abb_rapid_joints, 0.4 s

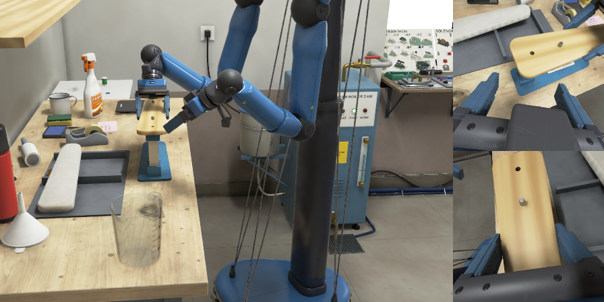R joints -5 11 116 39 -106 129, 499 -45 167, 18 62 -76, 96 -27 0, 83. L joints 10 -4 134 39 -94 -39, 474 142 197, 54 -55 -64, -71 -70 0, 94. Torso joints 764. Base. Camera 936 1642 726, -36 -86 -37, -92 38 1
T_ROB_R: MoveAbsJ [-4.9,10.6,115.9,38.7,-105.7,128.7], vmax, fine, tool0;
T_ROB_R: g_MoveTo 82.7;
T_ROB_L: MoveAbsJ [9.9,-4.2,134.3,39.2,-94.4,-39.2], vmax, fine, tool0;
T_ROB_L: g_MoveTo 94.0;
Set_torso [764.3];
Set_base [0.0,0.0,0.0];

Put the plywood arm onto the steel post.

T_ROB_R: MoveAbsJ [-5.0,8.9,114.5,37.8,-103.0,126.8], vmax, fine, tool0;
T_ROB_R: g_MoveTo 93.7;
T_ROB_L: MoveAbsJ [9.9,-4.2,134.4,39.2,-94.4,-39.1], vmax, fine, tool0;
Set_base [0.0,0.1,0.0];
